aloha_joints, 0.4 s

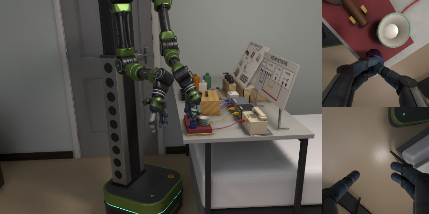R joints 26 -4 97 -37 -77 -111, 395 -448 111, 0 0 -100, 4 100 0, 59, tips 0 -39 145, 12 37 146, -12 37 147. L joints -52 26 53 -31 -50 -128, 474 -213 87, 0 0 -100, 97 -25 0, 0, tips 0 4 144, 12 -3 145, -12 -2 146. Torso joints 771. Base. Camera 1064 -1633 654, -46 83 -31, 88 47 -4
[-0.908, 0.452, 0.930, -0.541, -0.873, -2.237, 0.00, 0.000, 0.004, 0.144, 0.012, -0.003, 0.145, -0.012, -0.002, 0.146, 0.460, -0.078, 1.698, -0.642, -1.342, -1.934, 0.47, 0.000, -0.039, 0.145, 0.012, 0.037, 0.146, -0.012, 0.037, 0.147, 0.771, 0.000, 0.000, 0.000]

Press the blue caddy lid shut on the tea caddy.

[-0.907, 0.475, 0.852, -0.564, -0.828, -2.201, 0.00, 0.000, -0.007, 0.138, 0.012, 0.005, 0.141, -0.012, 0.007, 0.142, 0.461, -0.071, 1.689, -0.642, -1.342, -1.935, 0.47, 0.000, -0.038, 0.145, 0.012, 0.037, 0.146, -0.012, 0.038, 0.147, 0.771, 0.000, 0.000, 0.000]
